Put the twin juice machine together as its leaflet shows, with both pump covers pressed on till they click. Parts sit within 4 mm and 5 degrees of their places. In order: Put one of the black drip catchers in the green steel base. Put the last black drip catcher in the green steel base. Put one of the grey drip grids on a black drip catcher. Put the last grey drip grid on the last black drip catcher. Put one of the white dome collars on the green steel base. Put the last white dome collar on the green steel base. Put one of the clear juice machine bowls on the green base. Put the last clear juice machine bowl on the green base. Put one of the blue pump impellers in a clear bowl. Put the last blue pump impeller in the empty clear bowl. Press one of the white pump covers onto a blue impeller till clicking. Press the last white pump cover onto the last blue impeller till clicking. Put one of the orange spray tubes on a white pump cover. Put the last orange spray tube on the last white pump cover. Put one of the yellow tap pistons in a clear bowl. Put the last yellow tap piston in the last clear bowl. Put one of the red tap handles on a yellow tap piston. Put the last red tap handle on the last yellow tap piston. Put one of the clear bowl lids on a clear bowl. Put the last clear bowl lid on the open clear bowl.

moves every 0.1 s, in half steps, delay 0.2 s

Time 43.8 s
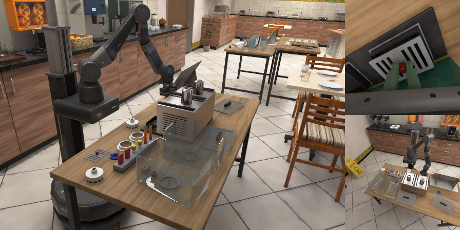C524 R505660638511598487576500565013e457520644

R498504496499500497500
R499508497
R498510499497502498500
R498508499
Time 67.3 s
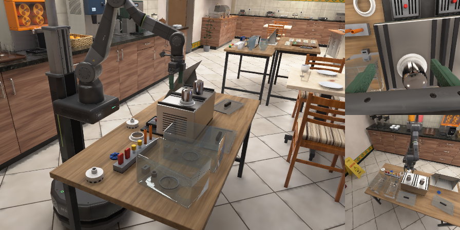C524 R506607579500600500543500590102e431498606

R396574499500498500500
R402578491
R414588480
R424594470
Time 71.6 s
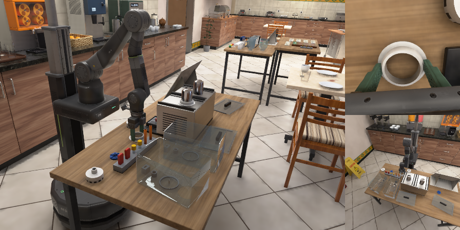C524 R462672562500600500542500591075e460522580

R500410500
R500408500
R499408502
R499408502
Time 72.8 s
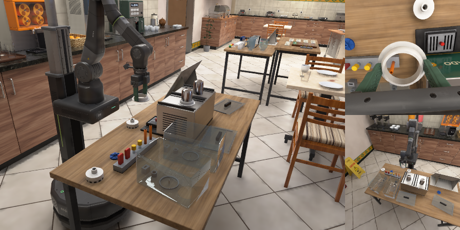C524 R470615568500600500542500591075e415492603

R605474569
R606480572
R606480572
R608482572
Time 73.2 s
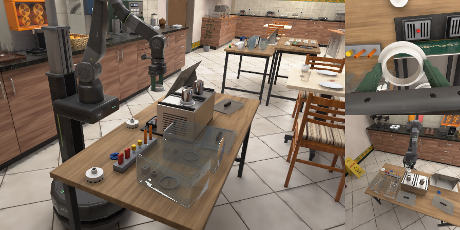C524 R493608583499600500542501591075e423494608

R608482572
R607482571
R605480569
R607480571
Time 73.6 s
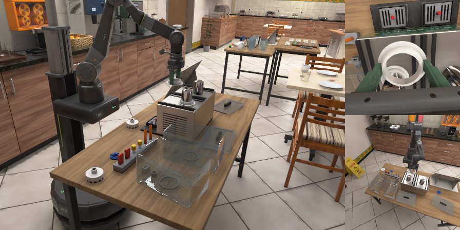C524 R513604596499600500542500591075e433498612

R605482569
R599488565
R584496558
R553514536
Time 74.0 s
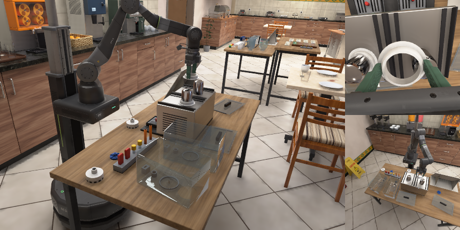C524 R539600614499600500542500591075e452510620

R521528515
R502520501
hold
hold
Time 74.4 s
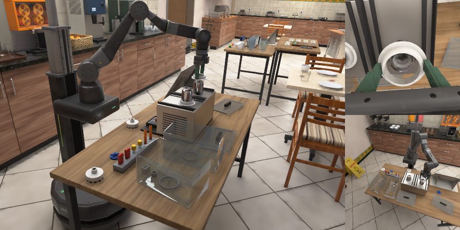C524 R547604619500600500542500591075e459515622

R498498499
R498500499
R498510499
R497518498
R497522498
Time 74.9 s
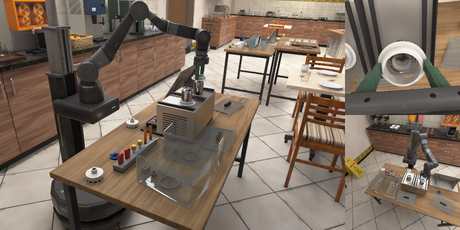C524 R547604619500600500542500591075e459515622

R497522498
R497524498
R498522499
R498522499
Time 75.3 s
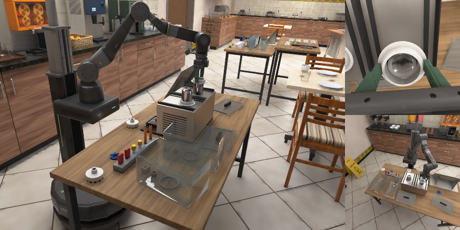C524 R546610618500600500542500591075e461517622

R497522501
R497524501
R498522499
R497522498
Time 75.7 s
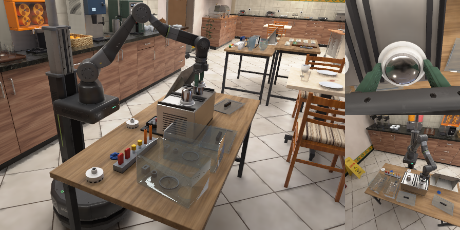C524 R547615619500600500542500591075e462519623

R497522498
R497522501
R497522501
R498522499
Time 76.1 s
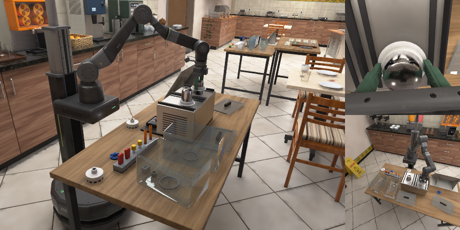C524 R547621618500600500542500591075e464520623

R498520499
R498518499
R498512499
R498506499
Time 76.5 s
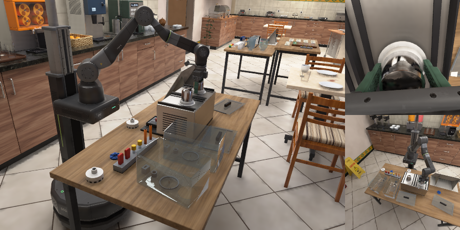C524 R547626618500600500542500591075e466522623

hold
hold
R498498499
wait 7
R498498499500500500513
hold
hold
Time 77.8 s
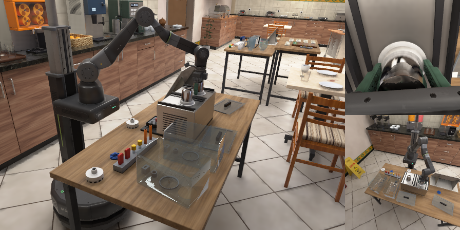C524 R547627618499600500542500591075e466523623

hold
hold
hold
R496462499499502497460
R497424498499502497460
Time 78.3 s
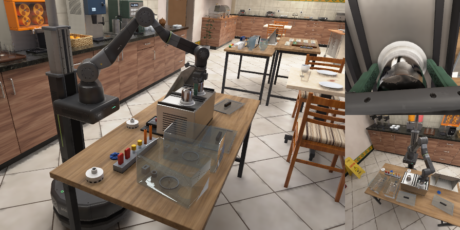C524 R547627618500600500542500591088e466523623

R494394491500500500460
R491386477
R485396448500502500460
R476418418500504500476
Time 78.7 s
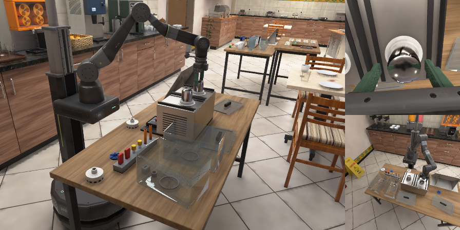C524 R546607616500600500543500590058e459515621

R467452395500504500500
R465482384500504500500
R464500379500504500500
R465506377500504500500
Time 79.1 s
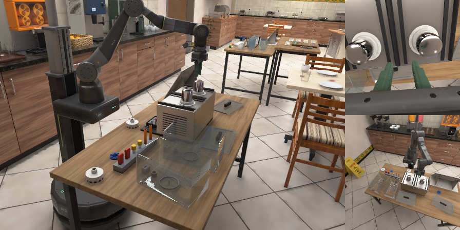C524 R540595595501600500545500589034e453510612

R463508378499504502500
R463512378499504502500
R464518379500504500500
R465524381498504499500
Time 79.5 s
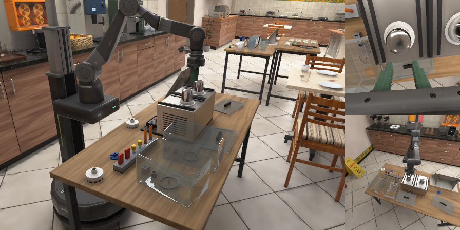C524 R533598569500600500548500588034e451509600

R464532383498506499500
R465540384
R467548388499504502500
R468552391499504502500
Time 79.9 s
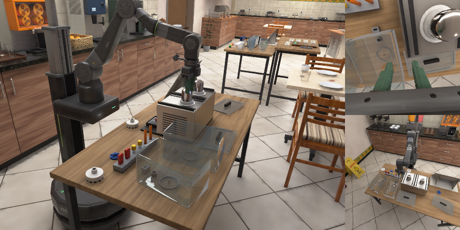C524 R526605543501600501551499586034e452513588

R470554392498504499500
R467556393498504499500
R467558393498504499500
R469556394500504500500
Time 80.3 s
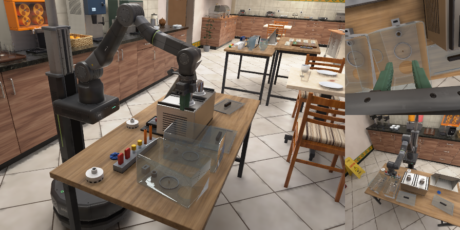C524 R520617519500600500553500585034e455520574

R470554395500504500500
R471552400497504501500
R477542421497504501500
R482530444
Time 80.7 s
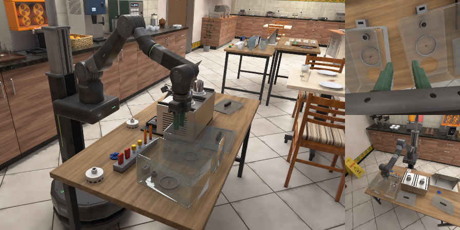C524 R513629496500600500556500583034e457532559

R489514473
hold
R501496503
hold
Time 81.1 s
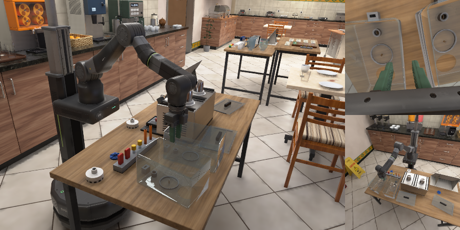C524 R511633488500600500557500582034e458537554

R503500499
R519506486
R537514474500502500500
R539526471
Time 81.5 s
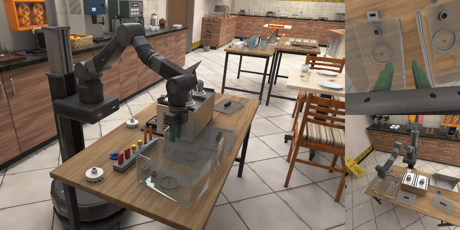C524 R512634487500600500557500582034e458537554

R530532477
R515536489
R504540498
R499540502
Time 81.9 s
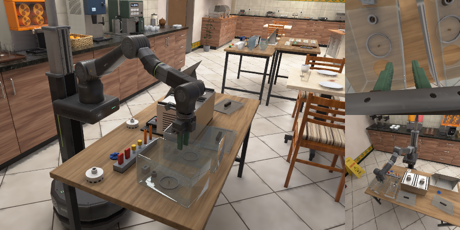C524 R520641481499600500557500582034e464551549

R499536502
R499520502
hold
hold
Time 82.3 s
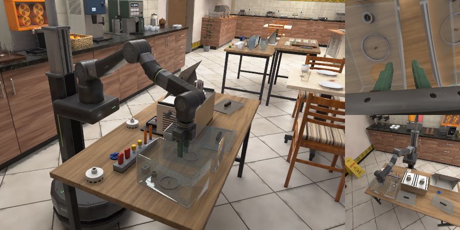C524 R520648481500600500557500582034e465555548

R499498502500500500466
hold
hold
hold
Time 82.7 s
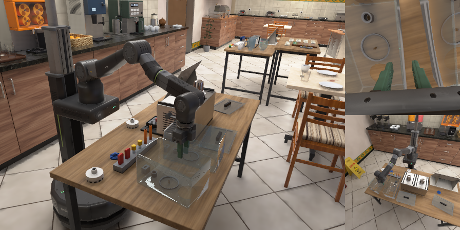C524 R520648481500600500557500582034e465555548

hold
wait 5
R499496504
hold
hold
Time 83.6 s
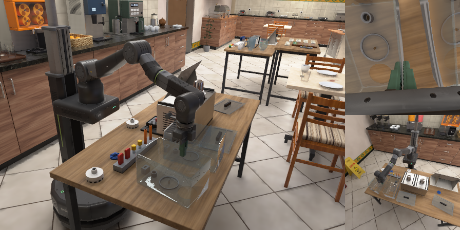C524 R520648481500600500557500582003e465555548

hold
R499462502
R499428502
R498402499
R498398503
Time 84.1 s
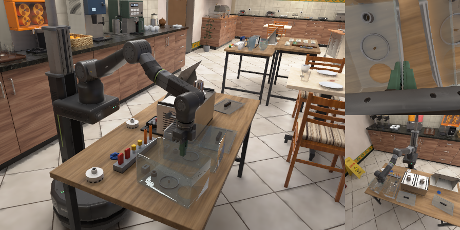C524 R520644482500600502557498582003e464552549

R500400507
R501404513
R501408523
R502408536
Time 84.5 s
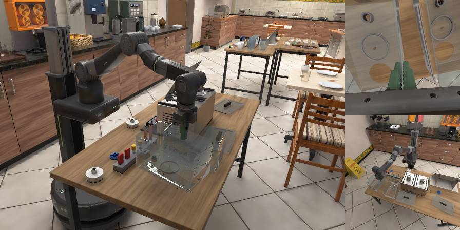C524 R520626482500600501557499582003e462545551

R505406557497498501500
R507406578497496501500
R509412596
R510422606496496502500
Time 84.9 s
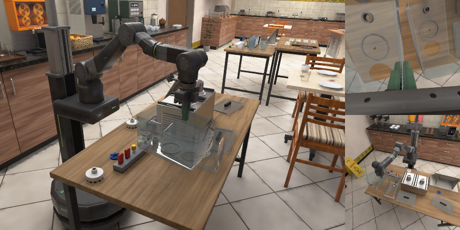C524 R521605492501600501557498582003e457531561

R511428612
R511430612497496501500
R511430612499496502500
R511430612499494502500
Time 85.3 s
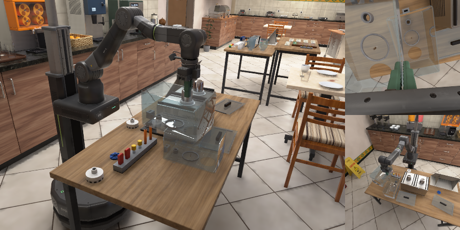C524 R523591512501600501555499583003e453520573

R511430612
R511432612497496501500
R511436614496496502500
R512444617496496502500
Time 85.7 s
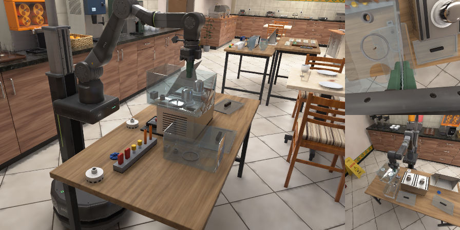C524 R526575539501600501553498585003e446508590

R512456620497496501500
R512470624499494502500
R512488627499494502500
R514502628
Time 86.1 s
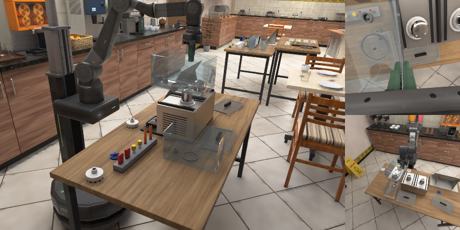C524 R528565565501600501551499586003e442503601

R512514627497496501500
R512518624499494502500
R512520624499494502500
R512522624
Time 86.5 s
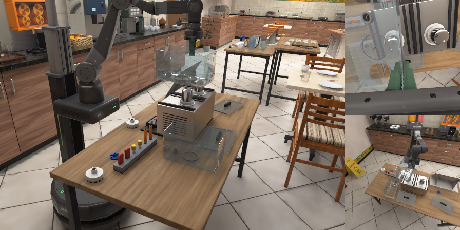C524 R531566589501600501549499587003e440502609

R512522624497496501500
R510522623497494501500
R510522623
R510522616499496502500
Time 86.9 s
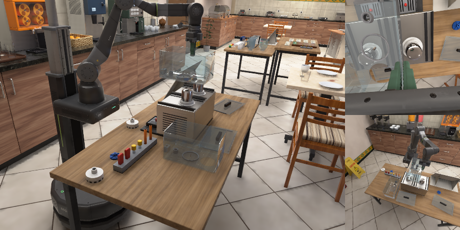C524 R535572620501600501545499589003e442503622

R508528591499496502500
R503536560
R500548529
R497556508
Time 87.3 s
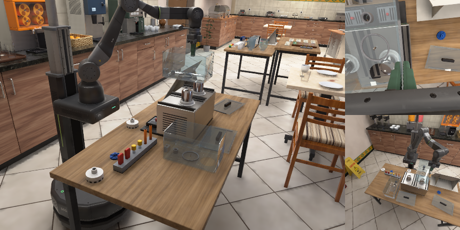C524 R537579643501600501543498590003e446507631

R498552496
R496538495
R495518497
hold
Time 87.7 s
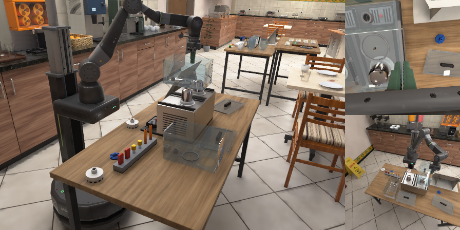C524 R538590645501600502543498590003e448508632

hold
R497494498496498502500
hold
R497498498496500502500
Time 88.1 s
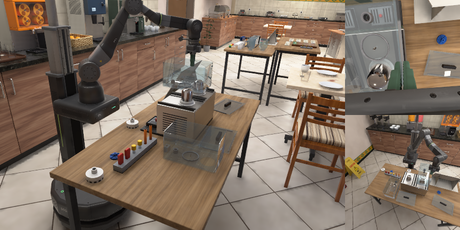C524 R537593645501600501543498590003e448509632

R495500497496500502500
R495504494
R496504495496500502500
R495506497
